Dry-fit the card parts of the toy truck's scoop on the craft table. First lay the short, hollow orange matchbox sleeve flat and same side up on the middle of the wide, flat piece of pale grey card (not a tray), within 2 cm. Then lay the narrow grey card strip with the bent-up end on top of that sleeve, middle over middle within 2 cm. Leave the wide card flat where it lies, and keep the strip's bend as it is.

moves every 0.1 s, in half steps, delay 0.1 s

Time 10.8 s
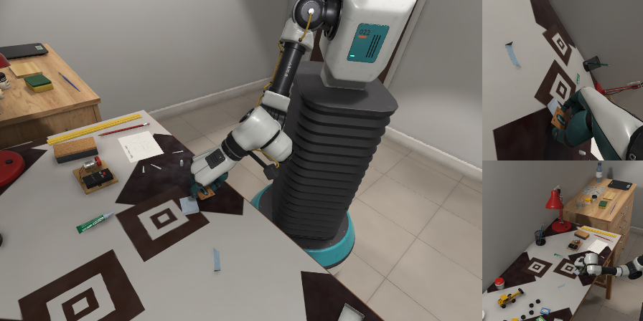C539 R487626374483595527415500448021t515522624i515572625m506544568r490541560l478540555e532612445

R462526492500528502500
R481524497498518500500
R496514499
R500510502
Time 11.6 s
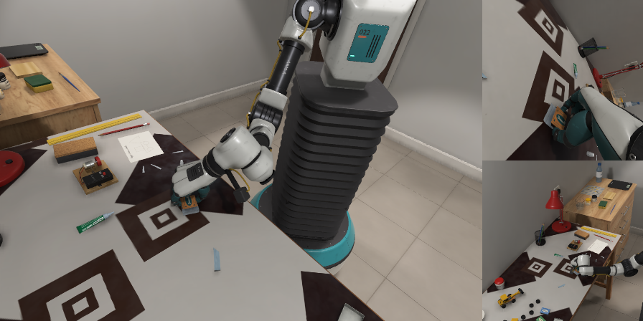C539 R478634373489595530406499466021t515522624i515572625m506544568r490541560l478540555e529609441

hold
Rt500500501i500502501
Rt500491502i499514502m500500502r500500501
Rt500478502i500522501m500500504r500500502l500500502
Rt500473499i500528497m500500506r500499505l501499503
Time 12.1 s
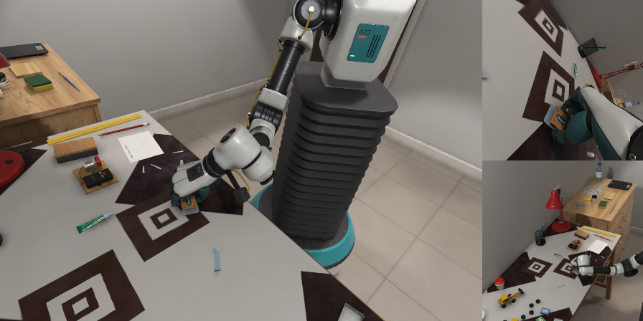C539 R478634372489595530406499466030t515518626i514581627m506543569r490541561l478540555e529609441

Rt501476497i501520496l501499504
Rt501485496
Rt500492498r500500502l500500502
hold
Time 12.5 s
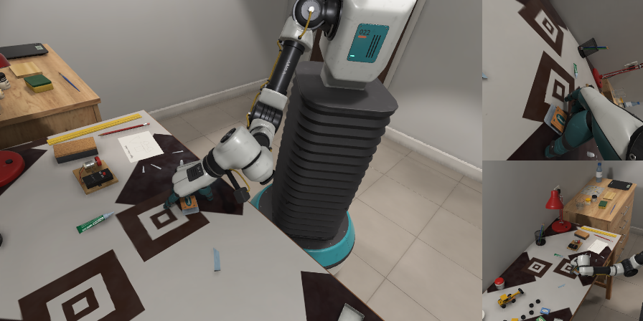C539 R478634372489595530406499466069t515490623i515605624m506543574r490540565l479539559e529609441

hold
hold
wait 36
R504472497496502499500t500508502i500486502
R510448488491504497500t500511502i500482498
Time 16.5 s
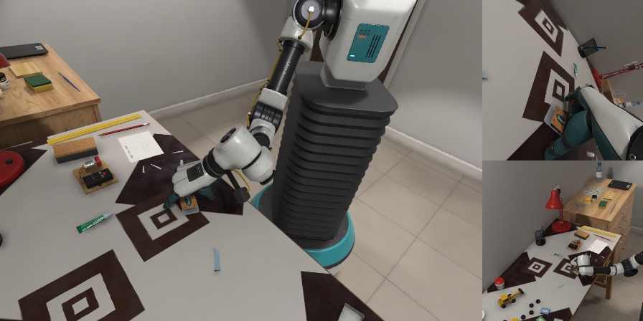C539 R478633372489595530406500466071t515488623i515605624m506543574r491540566l479539560e529609441

R523446464483508495500t500514501i500484496
R539466439474510492500t500510498i500487484
R549482424470512490500t500509493i501489485
R552490419468512491500t500510487i501490489
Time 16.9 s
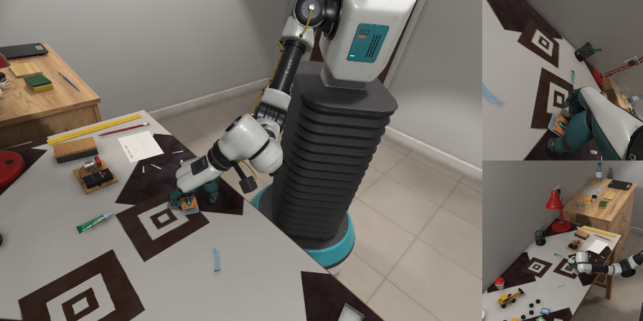C539 R484625362495599516404500472043t515504624i515581615m506543574r491540566l479539560e531606435

R552494417466514491500t501511484i502490496
R550500419469514493500t501511488i501494499
R542510433472510492500t501511494i500495500
R535522448475508494500t501510498i500496500
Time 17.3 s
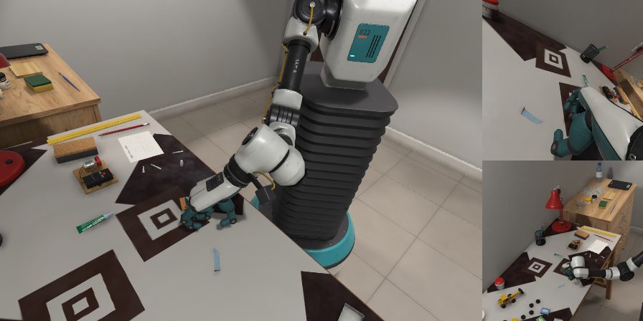C539 R493625346501600496402500481026t516516608i517571607m506543574r491540566l479539560e540602426

R522528470479508495500t500502499i500498499r500500499
R509528491483506496500t500505498i501492497m500500498r500500498l500500498
R502520500t500499500i500498500m500500501r499500500l500499500
R502512502t501503500i500500501m500500501l500500501
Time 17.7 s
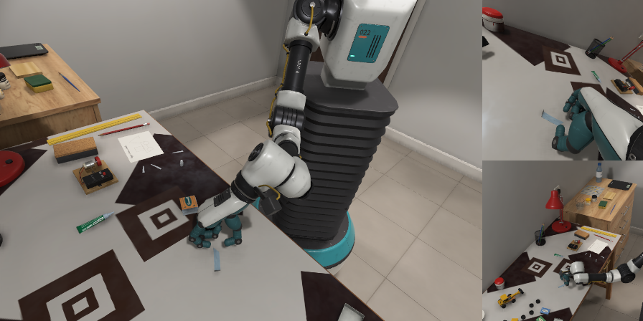C539 R498632337504598480401502487014t517525606i518565606m506543573r490540565l479539559e543603426

R502502502t501500500i500500501m500500501r500500501l500500501
Rt501508497i502492497m500500498r500500498l500501498
Rt500502500i500501500m500501500r501500500l501500500
Ri499503501m500500501r500500501
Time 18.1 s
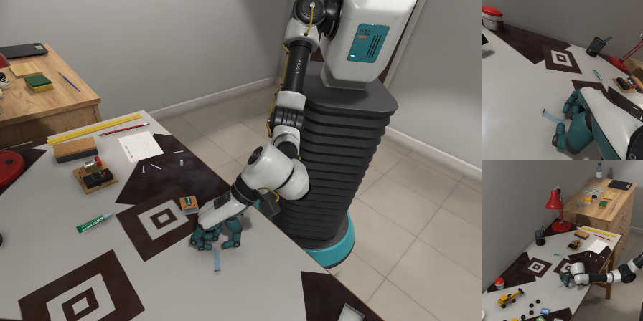C539 R498633337504598480401502486011t518527605i518563607m506543574r490540566l478539559e543603427

R502500502m500500501r500500501l500500501
R502512502t500499501
R502526502498502500500
R502524500
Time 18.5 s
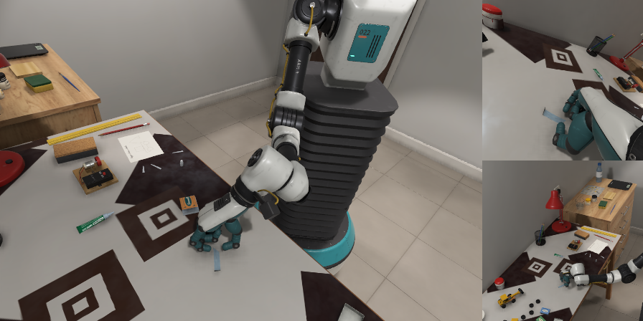C539 R498634337504598480401502486012t517528606i517566607m506543574r490540566l479539560e543604427

R502516502
R502508502
R502506502
R502504502
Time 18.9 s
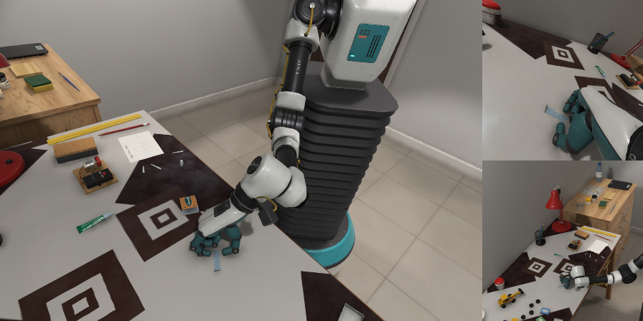C539 R498639337504598479401501487012t517528606i517566607m506543574r490540566l478539560e544604428

hold
hold
Rt500505501i500496501
hold
Rt500504500i500496500
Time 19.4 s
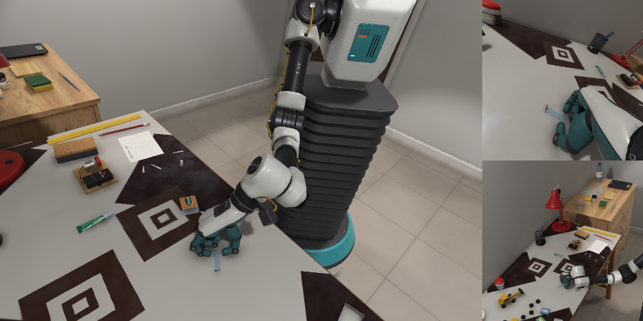C539 R498639337504598479401501487009t518530606i518564608m506543574r490540566l478539560e544604428

Rt500502500i501495500
Ri501495500
Rt500498500
Rt500496500i500496500
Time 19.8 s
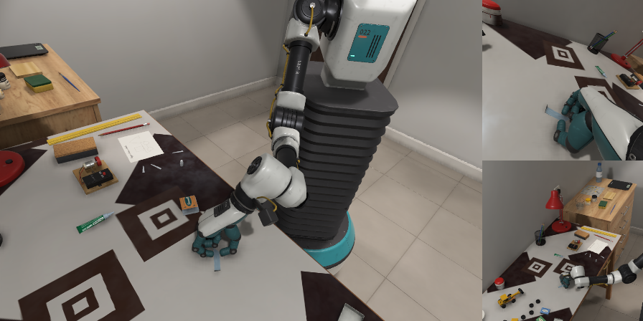C539 R498639337504598479401501487003t518533606i519559607m506543574r490540566l478539560e544604427

Ri500496501
Ri500496501
Ri500496501
Ri500498501
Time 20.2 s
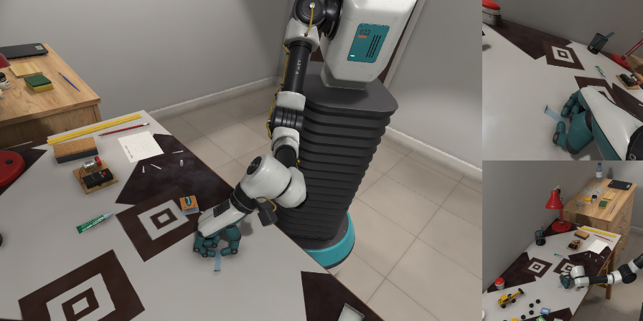C539 R498639337504598479401501487004t518530606i519554607m506543574r490540566l478539560e544604428

Rt500502500i500499500m500500499r500500499l501500499
Ri500500499m500500497r500500497l501500497
Rt500503499i500499499
Rm500500497r500500497
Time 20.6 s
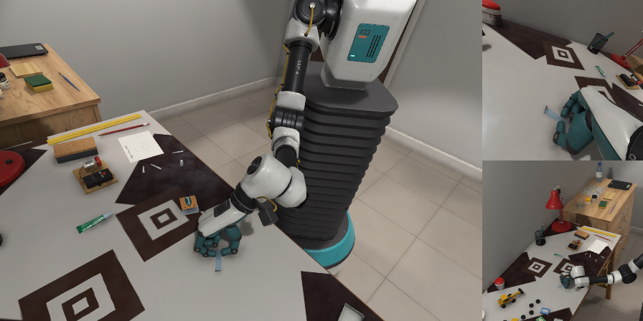C539 R498639337504598479401501487003t518530606i519554607m506543573r490540565l479539558e544604428

Rt500501500m500500497r500501498l500501498
Rr500501498
R502498502
R502492502
R502484502
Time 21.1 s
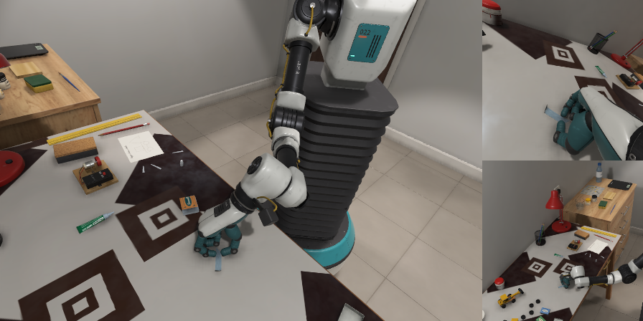C539 R498639337504598479401501487003t518531606i519555608m506543569r490541561l479540555e544604427

R502478502
R501468506502498500500
R496458511504496501500
R486458526509494503500
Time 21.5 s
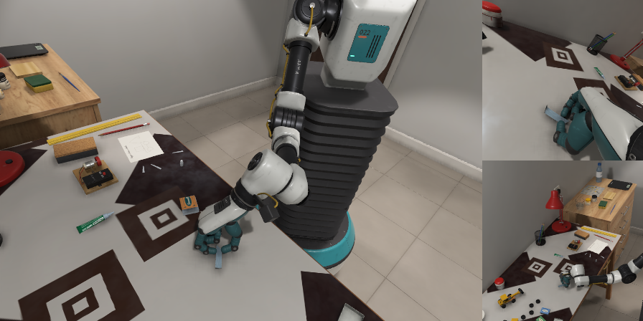C539 R499635337505598480401502487003t518531607i519554608m506543569r490541561l479540555e543604427

R471470551511492504500
R461482573513490504500
R454490584515490506500
R452496586515490506500
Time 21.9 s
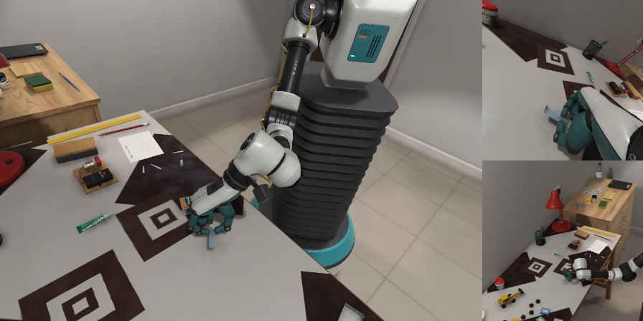C539 R493629347503599487402500481003t518531607i519554608m506543569r490541561l479540555e538607432

R452498586515490506500
R456498580515490506500
R457500575515490506500
R465508564513492504500
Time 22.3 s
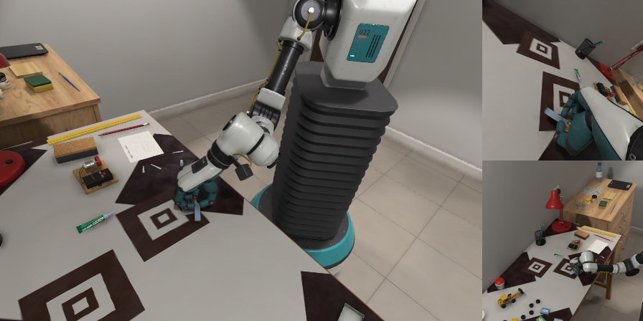C539 R482629365499600498403499474003t518531607i519554608m506543569r490541561l479540555e526610446

R475518548510494502500
R486522528507496503500
R496516513
R499512504502498502500
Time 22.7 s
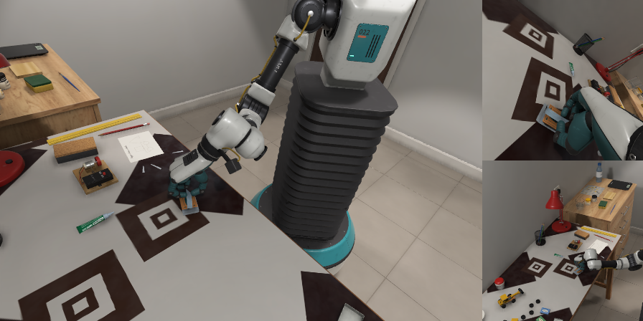C539 R476633376497600505405499469003t518531607i519554608m506543569r490541561l479540555e519611456

R500508500
R502504502500500500500t500502499i500498500
hold
hold
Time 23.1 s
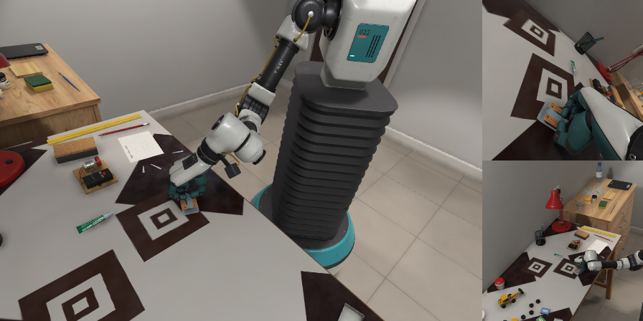C539 R476636376496600506405498468002t518532606i519553607m506543569r490541561l479540555e519611457

hold
hold
R502498500504500501500
R502498500509500503500i500499500
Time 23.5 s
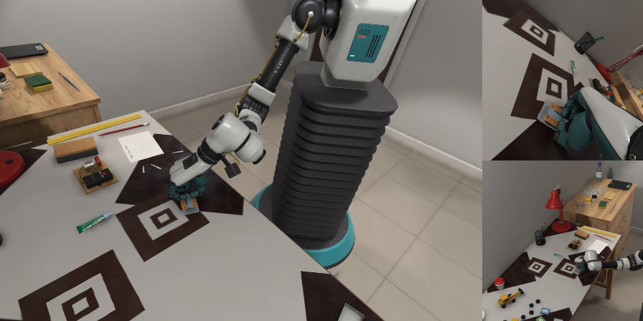C539 R476636377496600506405498468001t518533606i519553608m506543569r490541561l479540555e519611457

R502498502509500503500t500499500i500501500
R502498502509500503500t500496501i500504500
R502498502511500504500t500494501i499506500
R502496502511500504500t499490501i498517500m500500502r500500502l500500502
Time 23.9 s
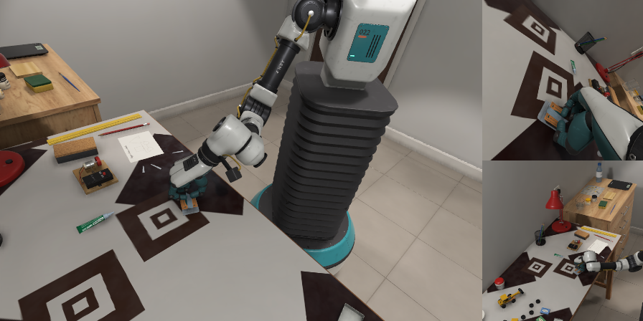C539 R476636377495599512405499468003t518531606i519554607m506543569r490541561l479540555e521611454

R502496502511500504500t499490501i498517500r500499503
R502494502509500503500t498491501i498514500m500501503
R502476502502500500500t499494499i500502500m500500504r500500502l500500502
R501456504494500499500t500501499r500500502l500499502
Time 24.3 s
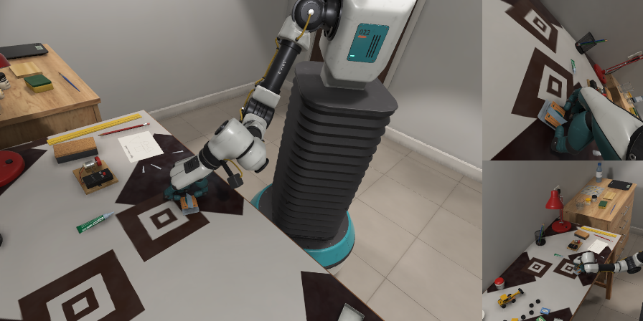C539 R476635377492598519405499468022t517521607i517572607m506543571r490540564l479540557e524611450

R504438512481500495500t500505499i500496500m500499500r499500500l500499500
R509434521470500488500t500504500i500497500m500500501r500500501l500499501
R515436530466500487500t501505500r500500501
R520442535466500487500t500501500m500501500r500500501
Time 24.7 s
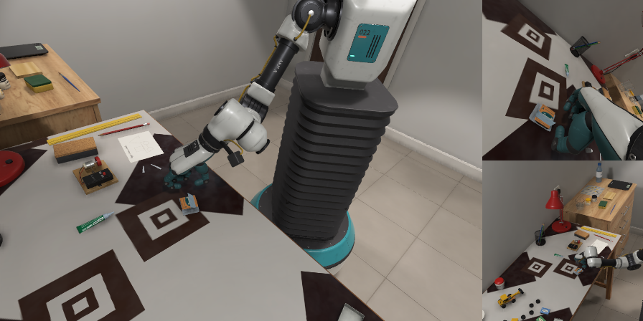C539 R477625378496600507405499468019t516522606i517569607m506543573r490540565l478539558e516609456

R524450535470500488500t501502500m500501500
R523458533474498490500t500500499i500498500m500500499r500500499l501500500
R520472525480498491500t500499500i500499500m500500501r500501500
R514486512t500501500i500498500m500500499r500500498l501500499
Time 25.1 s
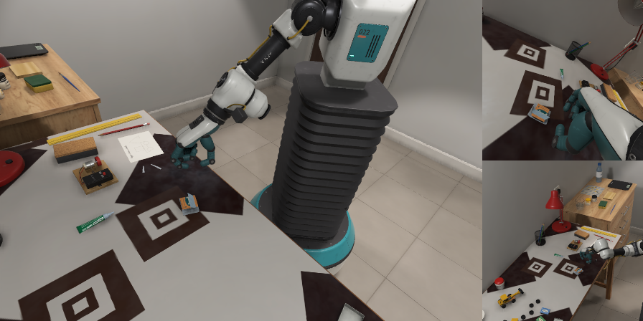C539 R481615385504599484405499468016t517525606i517568607m506544574r490540566l478539559e498600475

R506494501497500496500i500501501m500500501r500500501l500500501
R504496497i500501500l500500501
Rr500500501l500500501
hold
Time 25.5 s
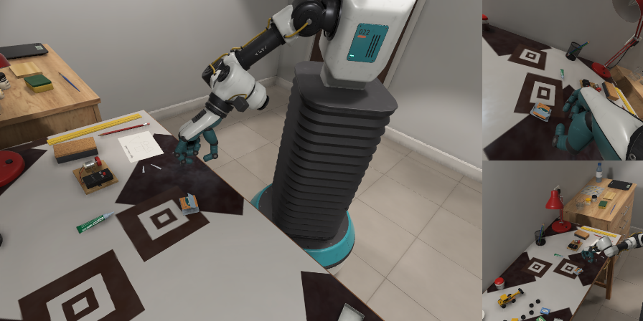C539 R483613386507598480405500468015t517526606i517568608m506544574r490540566l479539560e491592480

hold
hold
hold
hold
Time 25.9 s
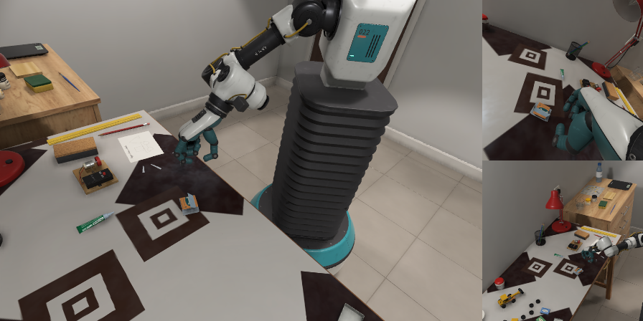C539 R483613386507598480405500468015t517526606i517568607m506544574r490540566l479539560e491592480

hold
hold
hold
hold
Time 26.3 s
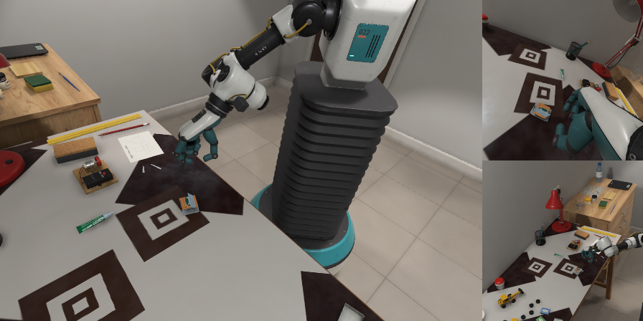C539 R483613386507598480405500468015t517526606i517568607m506544574r490540566l479539560e491592480

done
